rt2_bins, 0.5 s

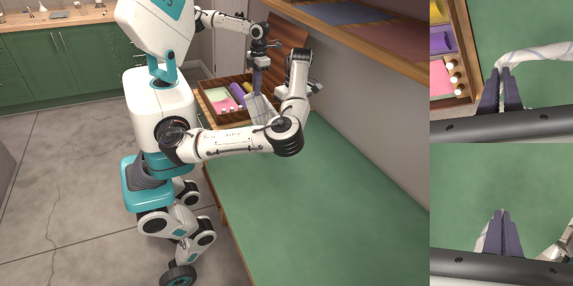R 468 -184 227, 0 0 -100, -99 -11 0, 3. L 475 75 226, 0 -9 -100, -3 -100 9, 7. Base. Camera -36 -818 812, 25 71 -66, 94 -34 -1

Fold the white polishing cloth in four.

0 107 136 125 130 127 110 252 124 132 125 129 130 110 245 128 128 128
